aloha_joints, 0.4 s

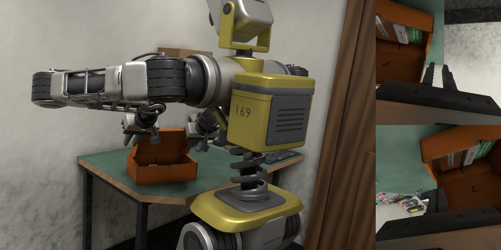R joints 78 29 -111 135 -156 106 123, 377 -113 936, 71 -15 -68, 23 97 2, 2. L joints 78 41 -100 135 -150 91 90, 407 127 956, 65 4 -76, 8 99 12, 20. Torso joints 450. Base. Camera -542 572 1257, 79 -57 -21, -57 -82 8
[1.360, 0.723, -1.745, 2.360, -2.610, 1.597, 1.577, 0.18, 1.355, 0.506, -1.932, 2.361, -2.729, 1.843, 2.146, 0.02, 0.450, 0.000, 0.000, 0.000]

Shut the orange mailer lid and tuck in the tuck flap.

[1.642, 0.772, -1.665, 2.276, -2.080, 1.447, 0.836, 0.18, 1.360, 0.507, -1.925, 2.364, -2.720, 1.844, 2.142, 0.00, 0.447, 0.000, 0.000, 0.000]
